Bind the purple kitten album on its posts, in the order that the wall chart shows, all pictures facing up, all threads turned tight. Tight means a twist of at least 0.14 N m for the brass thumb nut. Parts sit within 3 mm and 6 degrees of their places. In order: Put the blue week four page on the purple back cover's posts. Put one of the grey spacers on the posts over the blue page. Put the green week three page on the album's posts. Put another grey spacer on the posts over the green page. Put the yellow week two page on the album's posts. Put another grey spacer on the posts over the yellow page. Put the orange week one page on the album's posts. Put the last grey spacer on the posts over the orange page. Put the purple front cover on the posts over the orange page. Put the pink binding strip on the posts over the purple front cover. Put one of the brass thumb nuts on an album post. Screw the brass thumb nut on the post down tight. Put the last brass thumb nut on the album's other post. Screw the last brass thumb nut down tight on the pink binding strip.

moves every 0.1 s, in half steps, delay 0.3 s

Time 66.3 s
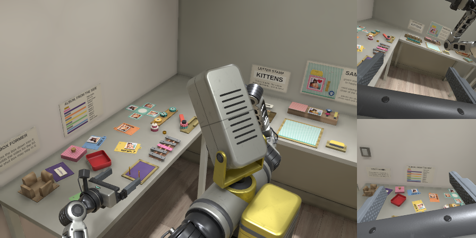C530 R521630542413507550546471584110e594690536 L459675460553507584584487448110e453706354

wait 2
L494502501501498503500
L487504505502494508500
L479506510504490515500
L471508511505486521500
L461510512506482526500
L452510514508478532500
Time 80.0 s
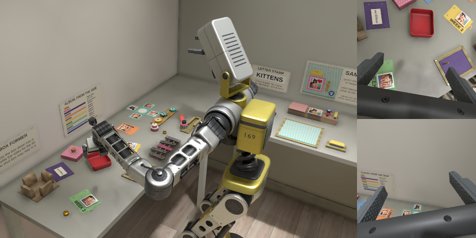C530 R517630666406507533530471591110e594689674 L425701521477582553592500540110e487672448

B500500551
R502500501 L499500502 B500500545
B500500539
B500500533
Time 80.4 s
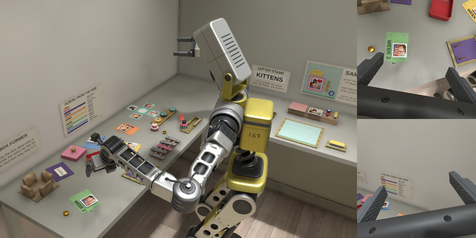C530 R496630655401507516513471595110e570689676 L433701496468582548583500556110e508672434

B500500526
B500500520
R502500501 L499500502 B500500513
B500500507
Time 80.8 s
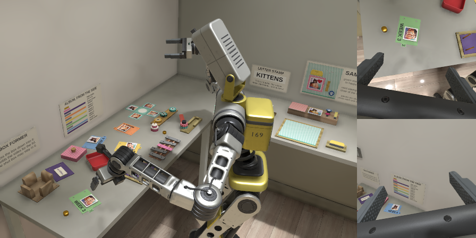C530 R485630646400507504502471596110e555689676 L440701480463582544576500565110e523672428

L499500502
hold
hold
hold
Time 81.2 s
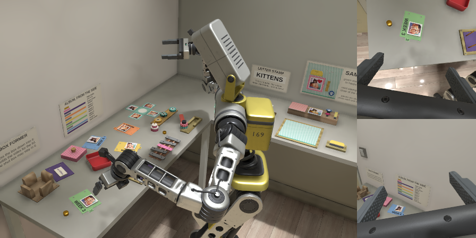C530 R482630643400507501499471596110e549690675 L442701476461582542574500568110e528673426

R492508497501502496500
R482522495500504490500
R462542489499506480500
R442562482499508470500
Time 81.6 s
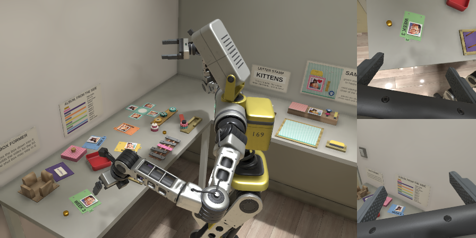C530 R482630643400508501499471596110e549690675 L442701476461582542574500568110e528673426

R439568483500510468500e499442516
R442568485499512470500e455474499
R439570483496512471463e425500483
R432576478496510471500e414514471
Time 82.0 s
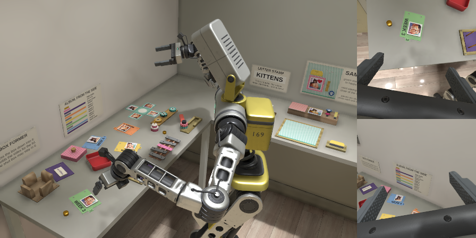C530 R472641641403525506499471596110e552682678 L442701476461582542574500568110e528673426

R429580476496510471500
R429580476494510469500
R431578477492512473500
R431578477492512476500
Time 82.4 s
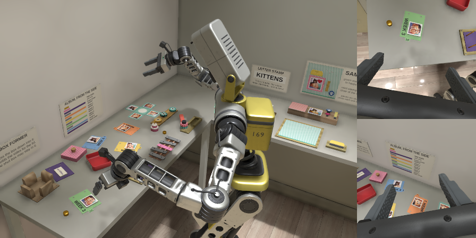C530 R458657637412546513501474597073e538680675 L442701476461582542574500568110e528673426

R429578476491510477500
R429576476490510479500
R429576476491510482500
R429576476491510484500
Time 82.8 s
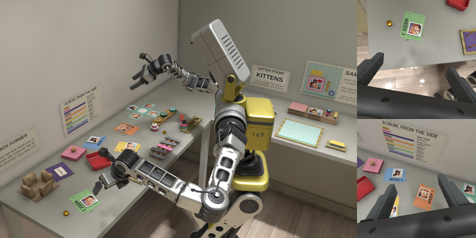C530 R443674632425563517505479598073e523684665 L442701476461582542574500568110e528673426

R426576477489510488500
R426574477488510489500
R426574477487510491500
R428574475488508492500
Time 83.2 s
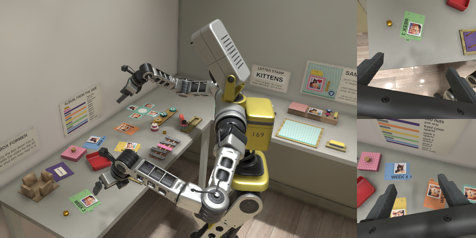C530 R427691626436574518510485598073e512688655 L442701476461582542574500568110e528673426

R428576475489508495500e467496449
R426576477488510499500e468492447
R431580480488508499500e471490447
R440588481490506500500e477494445
